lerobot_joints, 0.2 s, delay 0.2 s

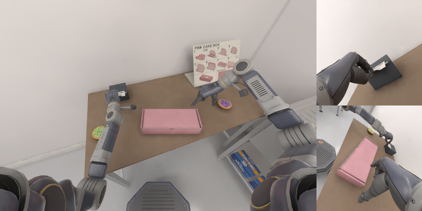R joints 50 72 -69 68 101 -92 -73, 517 -244 153, 0 0 -100, 0 100 0, 71, tips 15 -12 123, 15 104 124, 6 44 74, -10 40 67, -21 39 60. L joints 25 16 -32 82 -55 -28 64, 650 274 83, 67 24 -71, -67 -23 -71, 0, tips 15 -41 124, 20 -52 125, 3 -52 124, -10 -40 66, -21 -39 60. Torso joints 577. Base. Head 0 50. Camera 111 -1 633, 64 0 -77, 0 -100 0
{"right_j1.pos": 49.8, "right_j2.pos": 71.6, "right_j3.pos": -69.4, "right_j4.pos": 68.2, "right_j5.pos": 101.0, "right_j6.pos": -91.5, "right_j7.pos": -73.4, "right_grip.pos": 74, "right_thumb_x.pos": 14.7, "right_thumb_y.pos": -12.1, "right_thumb_z.pos": 123.0, "right_index_x.pos": 15.2, "right_index_y.pos": 104.0, "right_index_z.pos": 124.3, "right_middle_x.pos": 5.9, "right_middle_y.pos": 44.0, "right_middle_z.pos": 74.0, "right_ring_x.pos": -9.9, "right_ring_y.pos": 39.7, "right_ring_z.pos": 66.6, "right_little_x.pos": -20.9, "right_little_y.pos": 38.8, "right_little_z.pos": 60.1, "left_j1.pos": 25.4, "left_j2.pos": 15.7, "left_j3.pos": -31.6, "left_j4.pos": 81.7, "left_j5.pos": -54.9, "left_j6.pos": -28.4, "left_j7.pos": 63.7, "left_grip.pos": 0, "left_thumb_x.pos": 14.7, "left_thumb_y.pos": -40.7, "left_thumb_z.pos": 123.8, "left_index_x.pos": 20.0, "left_index_y.pos": -52.3, "left_index_z.pos": 124.7, "left_middle_x.pos": 3.3, "left_middle_y.pos": -52.2, "left_middle_z.pos": 123.7, "left_ring_x.pos": -10.0, "left_ring_y.pos": -40.2, "left_ring_z.pos": 66.3, "left_little_x.pos": -21.3, "left_little_y.pos": -39.2, "left_little_z.pos": 59.9, "t1.pos": 576.5, "forward.pos": 0.0, "left.pos": 0.0, "turn_left.pos": 0.0, "pan.pos": -0.1, "tilt.pos": 50.1}

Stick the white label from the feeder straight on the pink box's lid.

{"right_j1.pos": 49.8, "right_j2.pos": 71.6, "right_j3.pos": -69.4, "right_j4.pos": 68.2, "right_j5.pos": 101.0, "right_j6.pos": -91.5, "right_j7.pos": -73.4, "right_grip.pos": 74, "right_thumb_x.pos": 14.8, "right_thumb_y.pos": -11.8, "right_thumb_z.pos": 123.3, "right_index_x.pos": 15.3, "right_index_y.pos": 105.4, "right_index_z.pos": 124.1, "right_middle_x.pos": 5.8, "right_middle_y.pos": 43.8, "right_middle_z.pos": 74.5, "right_ring_x.pos": -10.0, "right_ring_y.pos": 39.7, "right_ring_z.pos": 66.5, "right_little_x.pos": -20.6, "right_little_y.pos": 38.9, "right_little_z.pos": 60.1, "left_j1.pos": 24.4, "left_j2.pos": 18.7, "left_j3.pos": -31.9, "left_j4.pos": 81.6, "left_j5.pos": -50.9, "left_j6.pos": -31.0, "left_j7.pos": 60.8, "left_grip.pos": 0, "left_thumb_x.pos": 13.8, "left_thumb_y.pos": -43.6, "left_thumb_z.pos": 122.7, "left_index_x.pos": 22.0, "left_index_y.pos": -53.1, "left_index_z.pos": 124.4, "left_middle_x.pos": 4.4, "left_middle_y.pos": -52.8, "left_middle_z.pos": 123.5, "left_ring_x.pos": -10.0, "left_ring_y.pos": -40.2, "left_ring_z.pos": 65.5, "left_little_x.pos": -21.1, "left_little_y.pos": -39.2, "left_little_z.pos": 60.0, "t1.pos": 576.6, "forward.pos": 0.0, "left.pos": 0.1, "turn_left.pos": 0.0, "pan.pos": 0.1, "tilt.pos": 50.1}
